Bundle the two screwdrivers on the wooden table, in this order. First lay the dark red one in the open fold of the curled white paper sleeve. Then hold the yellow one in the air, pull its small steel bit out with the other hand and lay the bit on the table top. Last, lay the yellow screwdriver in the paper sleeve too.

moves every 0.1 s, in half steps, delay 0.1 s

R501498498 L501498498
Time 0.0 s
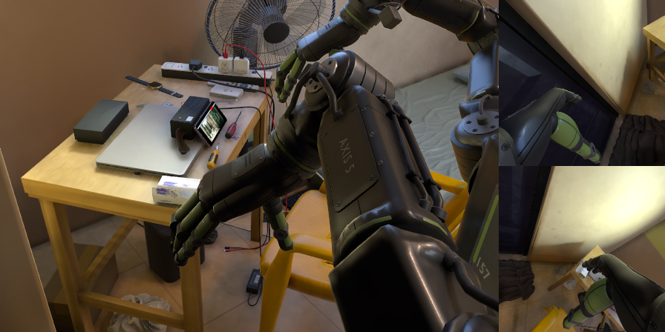C534 R532598454500600500400500498096t515488623i521606624m504606625r487607622l472604602e620579481 L499597356499600500600501502096t515512623i521394624m504394625r487393622l472396602e529560280

R501504498 L501504498
R499518497e500518500 L501518498e499518502
R499532497e500536500 L501536498e499536502
R501544498e500546500 L501546498e499546502
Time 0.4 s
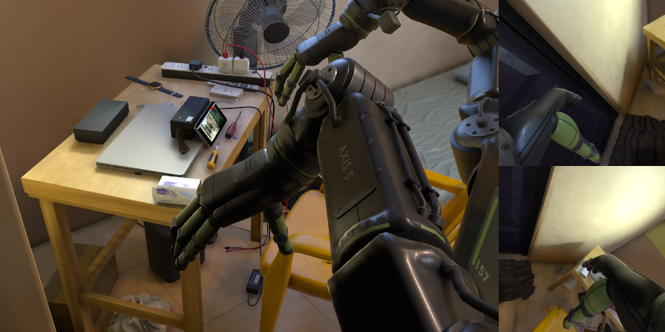C534 R531601454500600500400500498096t515488623i521606624m504606625r487607622l472604602e620580481 L499600356499600500600501502096t515512623i521394624m504394625r487393622l472396602e529561280

R501542498e503544499 L501544498e499544502
R501536498e500542500 L499536497e501540503
R501522498e497532501 L499522497e501528503
hold
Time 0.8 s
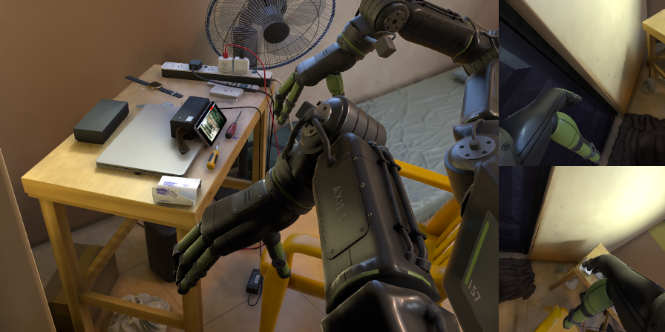C534 R532610454500600500400500498096t515488623i521606624m504606625r487607622l472604602e621589481 L499610356499600500600501502096t515512623i521394624m504394625r487393622l472396602e529571280

hold
hold
hold
hold
Rm500499500
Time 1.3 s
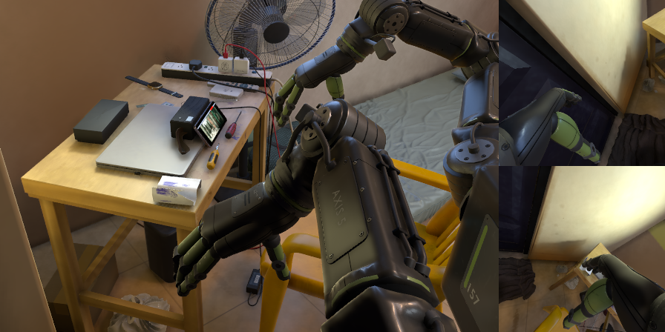C534 R532611454500600500400500498096t515488623i521606624m504606625r487607622l472604602e620591481 L499610356499600500600501502096t515512623i521394624m504394625r487393622l472396602e529572280

Ri498500500m500488501r500494501l500499500
Ri496500500m500457488r500467498l502482507
Ri495500500m502442464r502439474l505451500
Rm502458455r502446453l507438474
Ri498500500m502482466r504471452l505458454
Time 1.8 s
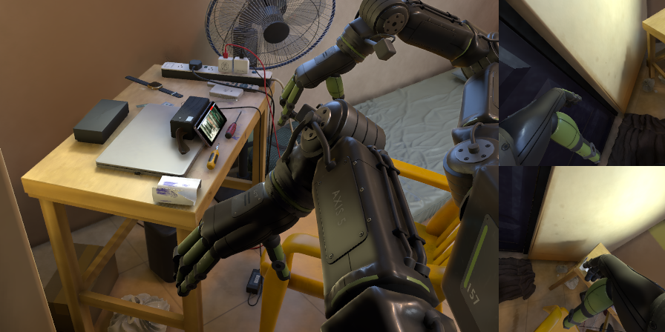C534 R532611454500600500400500498081t515488623i517606624m504562612r486568617l473581609e620591481 L499610356499600500600501502096t515512623i521394624m504394625r487393622l472396602e529572280

Rr502493474l503487461
Rm500498493r500499492l501500483
Rm500499496r500500495l501500494
R495502509t500510501i500490501
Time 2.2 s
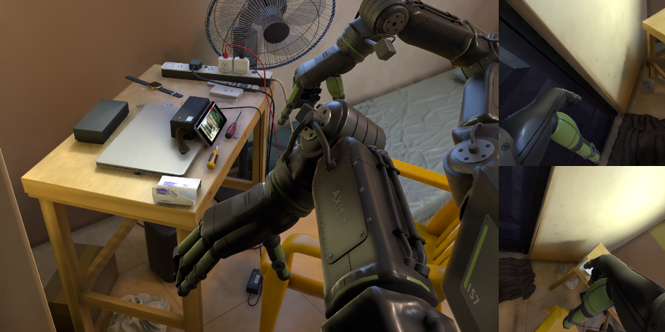C534 R532611454500600500400500498072t515488623i515605624m506544577r490539571l478539563e620591481 L499610356499600500600501502096t515512623i521394624m504394625r487393622l472396602e529572280

R485512531t500512501i500489501r500501497
R475520555t500514501i500486501l500500499
R468528574502500501500t500512500i500487500
R465534585504502501500t500513500i500487500
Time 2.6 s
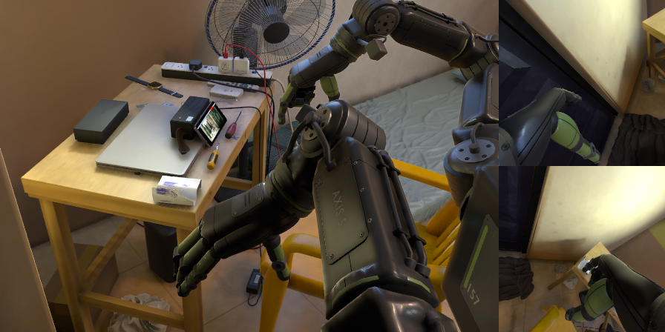C534 R529613460501600500400501498054t515500624i515593625m506543575r490540567l479539560e620592482 L499610356499600500600501502096t515512623i521394624m504394625r487393622l472396602e529572280

R463536589506502500500t500512500i500488500
R463534591508504501500t500512500i500489500
R461536588510504501500t500509500i500495500
R461536588512506502500t500502500i500496500
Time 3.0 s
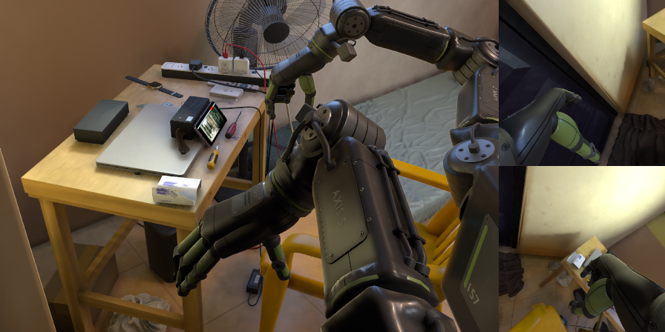C534 R521621480501600503400501499030t515515624i515577625m506543575r490540566l479539560e617594483 L499610356499600500600501502096t515512623i521394624m504394625r487393622l472396602e529572280

R463534591515506501500t500502500
R463534589516508501500i500497500m500500499r500500499
R461536588518508502500t501510498i501490498m500500497r500500498l500501498
R461536588520508503500t500502500i500498500m500501500r500500499l500500499
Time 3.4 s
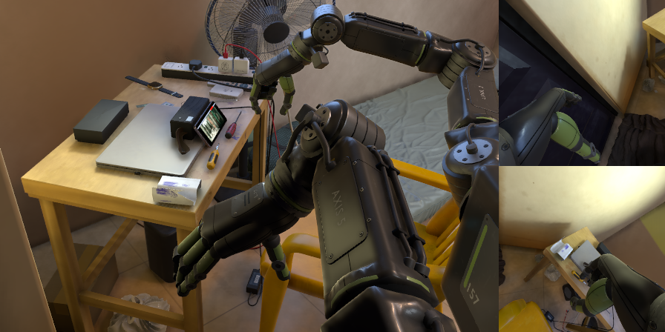C534 R513629500501599513400500504024t515519625i516573625m506543574r490540566l479539560e610596485 L499610356499600500600501502096t515512623i521394624m504394625r487393622l472396602e529572280

R461536588522510503500i499502500m500500501r500500501l500500501
R461534588525512502500t499496501i499505501r500500501l500500501
R462534586525512502500
R462534586525510502500
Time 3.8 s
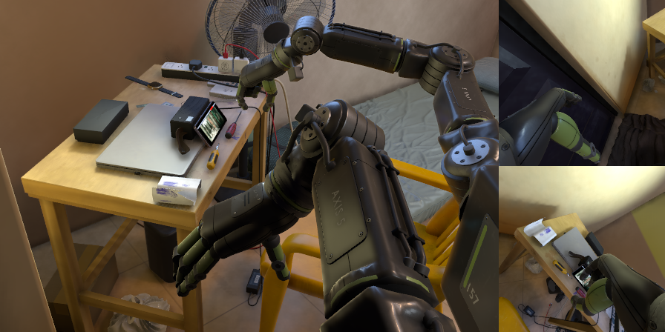C534 R506638520501596527401498510021t515522624i515572625m506543574r490540566l479539560e601600487 L499610356499600500600501502096t515512623i521394624m504394625r487393622l472396602e529572280

R461536588527510503500
R460538586526512505500
R459542583524512504500
R458548574522510503500
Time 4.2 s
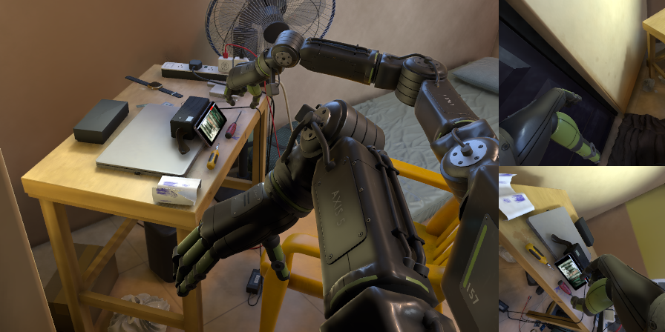C534 R498646540503590544402495517022t515521625i515573625m506543574r490540566l479539560e590607488 L498610356499600500600501502096t515512623i521394624m504394625r487393622l472396602e529572280

R459560558516506501500
R464562536512504502500
R473550516
R484530505
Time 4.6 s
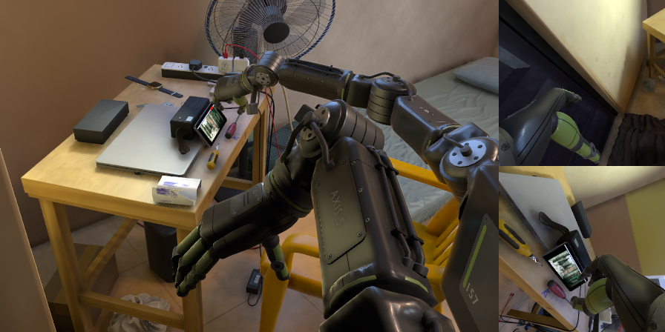C534 R489659554505584554403492521022t515521625i515573625m506543574r490540566l479539560e576617486 L498610356499600500600501502096t515512623i521394624m504394625r487393622l472396602e529572280

R494510500
hold
hold
hold
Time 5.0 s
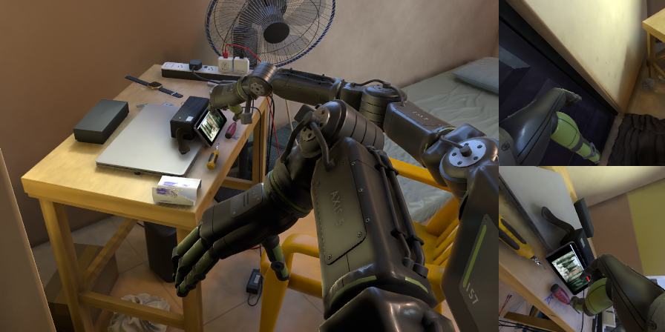C534 R487663555504584555403491522022t515521625i515573625m506543574r490540566l479539560e573620485 L498610356499600500600500502096t515512623i521394624m504394625r487393622l472396602e529572280

hold
R501494496
R502492494
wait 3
R510514497
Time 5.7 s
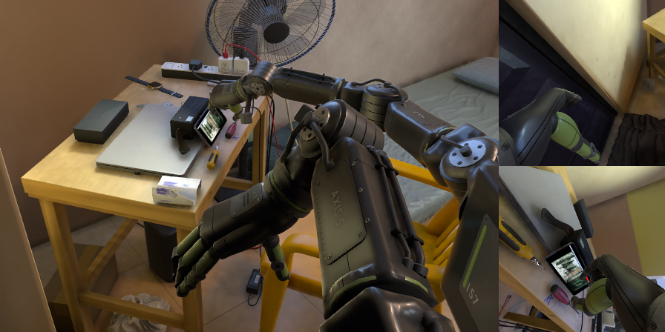C534 R487663554504584555403491522022t515521625i515573625m506543574r490540566l479539560e573619485 L498610356500600500600500502096t515512623i521394624m504394625r487393622l472396602e529572280

R516532497
R516540497500502500500
R510536497
R506532496
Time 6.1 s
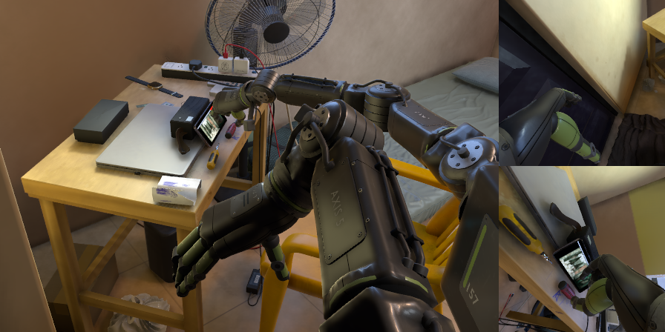C534 R489668554505584555403491522022t515521625i515573625m506543574r490540566l479539560e575620486 L498610356499600500600500502096t515512623i521394624m504394625r487393622l472396602e529572280

R503528497
R501524496
R501520498
R503510499
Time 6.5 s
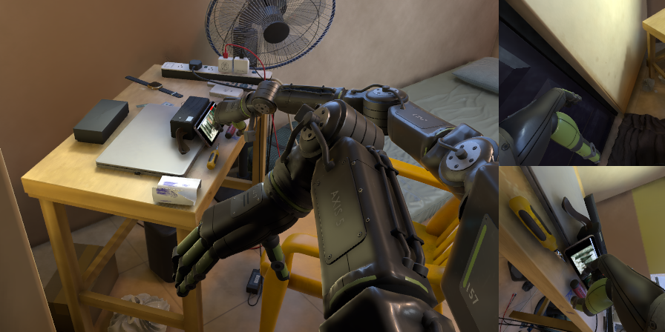C534 R490675554505584555403491522022t515521625i515573625m506543574r490540566l479539560e575622485 L498610356500600500600500502096t515512623i521394624m504394625r487393622l472396602e529572280

hold
Rt503499500
hold
Rt503505500i500495500
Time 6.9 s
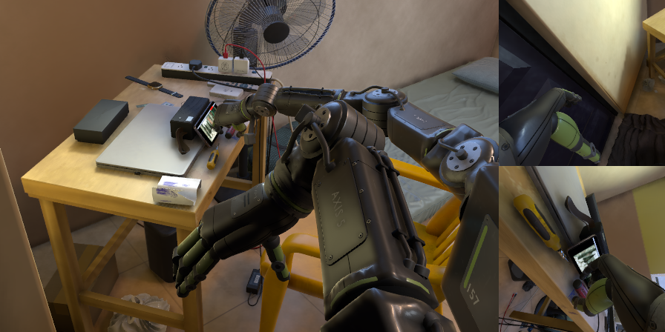C534 R490676554505584555403491522022t513522624i515573625m506543574r490540566l479539560e575622485 L498610356499600500600501502096t515512623i521394624m504394625r487393622l472396602e529572280

R501500498t503504501
R501498498t502504501i499495500
Rt502505500i500495500
Rt502506500i500494500
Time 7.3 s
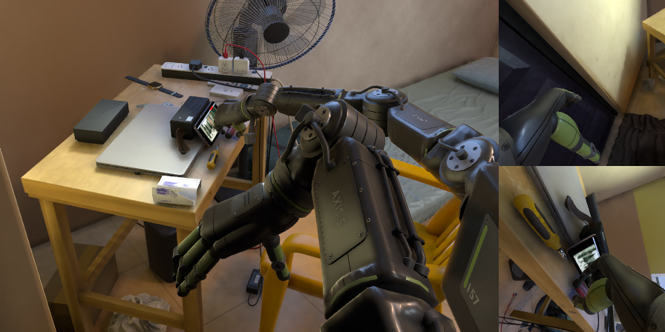C534 R490676554505584555403491523017t513524625i515568626m506543574r490540566l479539560e575622485 L498610356499600500600501502096t515512623i521394624m504394625r487393622l472396602e529572280

Rt502507500i500494500
R501498498t502506500i500494500
Rt502506500i501494500
Rt502507498i501493498
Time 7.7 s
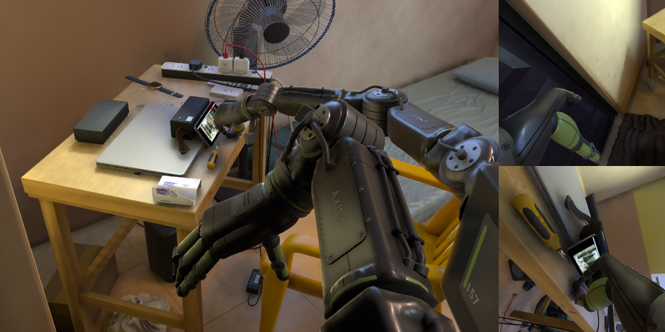C534 R490676554505584555403491522009t513529625i515562626m506543574r490540566l479539560e575622485 L498610356499600500600501502096t515512623i521394624m504394625r487393622l472396602e529572280

Rt503520494i503482493m500500498r500500498l500500498
Rt505530488i505472487m500500497r500500497l501500497
R501498498t506534486i506470485m500500497r500500497
Rt505531487i505472487m500500497r500500497l501501497
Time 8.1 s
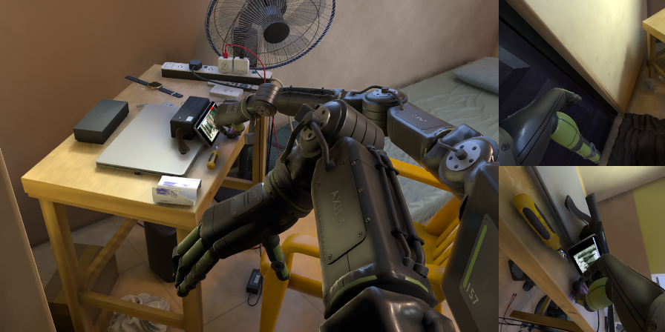C534 R490676554505584555403491522006t513531624i516560625m506543572r490540564l479539557e575622485 L498610356499600500600501502096t515512623i521394624m504394625r487393622l472396602e529572280

Rt505526490i504476489m500500497r500500497
Rt505524491i504477490m500500497r500500497l500500498
Rt504519494i502481493m500500497r500500497l500500498
Rt504518495i502483494m500500497l500500498
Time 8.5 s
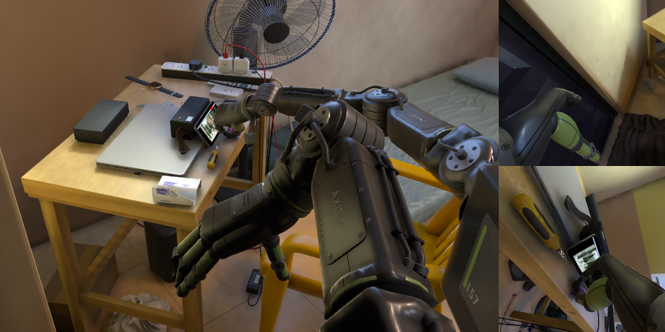C534 R490676554505584555403491522006t513531624i516560625m506543568r490540560l479540555e575622485 L498610356499600500600501502096t515512623i521394624m504394625r487393622l472396602e529572280

Rt504517495i503485495m500500497r500501497l500501498
Rt504520494i503481493m500500497l500501498
R501484498t504525491i503476490
R501458498t505528489i504473488m500501498r499501499l500501499
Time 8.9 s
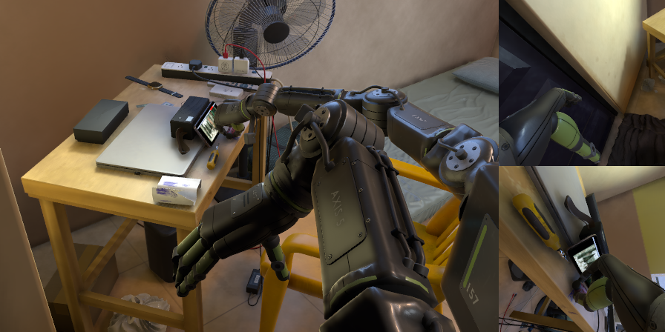C534 R490676554505584555403491522006t514531624i517561626m506544565r490541557l478541552e575622485 L498610356499600500600501502096t515512623i521394624m504394625r487393622l472396602e529572280

R501428492500496500500t504526490i502475489l500501499
R501412479501490498500t504517495i500483494m500501498r500501499
R498416463503480499500t504516495i501484494r500501499 L503498497
R493436445502470501500i501484494r500502499
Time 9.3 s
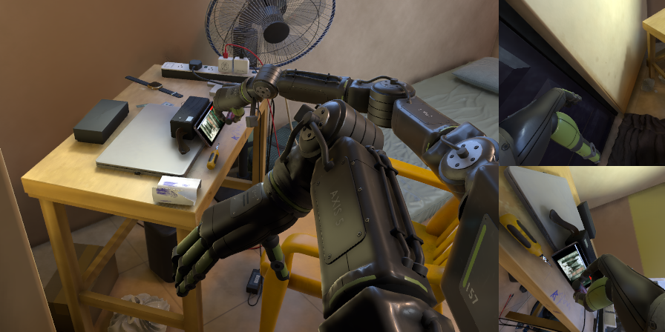C534 R489662551503583555402492517007t514531624i516561626m506545562r490542556l478542551e578618487 L498610356500600500600500502096t515512623i521394624m504394625r487393622l472396602e529572280

R491454434501464498500t503518495i503483494
R490466431501462498500t503522493i504480492m500500501
R490472431501462498500t502525491i504477490
R489478433501462498500t503528489i504474488
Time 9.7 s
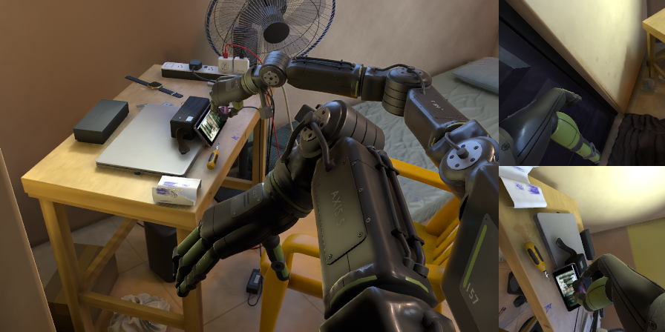C534 R486653538489583555401493491007t515531625i517561626m506545562r490543556l478542551e585611488 L498610356500600500600500502096t515512623i521394624m504394625r487393622l472396602e529572280

R489484433501462498500t504531487i505471486
R490488435500462500500t504533485i506469484
R492490438500462500500t504533486
R491494440503462499500
